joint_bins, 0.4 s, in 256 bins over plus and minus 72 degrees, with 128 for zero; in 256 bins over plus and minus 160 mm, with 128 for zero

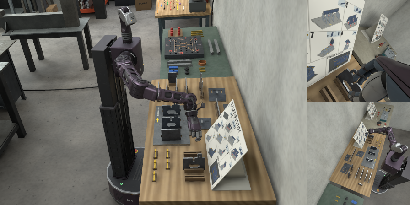R joints 96 62 -114 82 56 -73 94, 534 -454 180, -4 -2 -100, 45 -89 0, 21, tips 12 23 105, 20 56 106, 5 56 105, -8 33 55, -18 33 50. Torso joints 771. Base. Camera 691 -1696 1246, -24 80 -56, 97 24 -7

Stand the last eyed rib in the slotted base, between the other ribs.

116 118 133 90 137 136 127 68 128 128 128 128 128 128 128 128 128 128 128 128 128 128 128 128 128 128 128
